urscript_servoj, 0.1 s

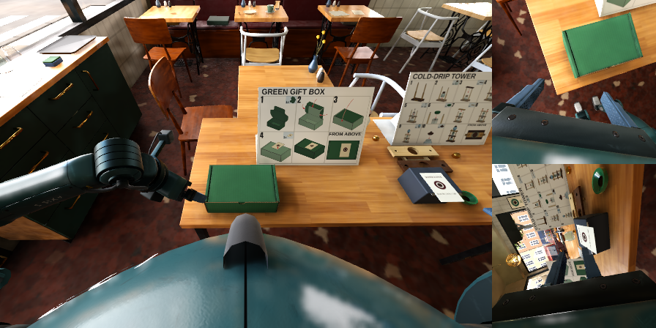R joints -28 42 46 72 -63 47 10, 350 -669 152, 94 1 -34, -34 -1 -94, 30. L joints 46 56 -62 135 -129 82 41, 379 160 195, 35 -19 -92, -49 -87 -1, 108. Torso joints 475. Base. Head 0 50. Camera 106 0 618, 64 0 -77, 0 -100 0
servoj([-0.4808, 0.7246, 0.8079, 1.2584, -1.1019, 0.8268, 0.1722]) # right
rq_move(184) # right
servoj([0.8018, 0.9754, -1.0742, 2.3533, -2.2551, 1.4230, 0.7181]) # left
rq_move(5) # left
set_torso([0.475])
set_base([0.000, 0.000, 0.0000])
set_head([-0.0014, 0.8719])

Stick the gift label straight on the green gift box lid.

servoj([-0.4778, 0.7241, 0.8039, 1.2562, -1.1034, 0.8247, 0.1691]) # right
set_base([0.000, 0.000, -0.0001])
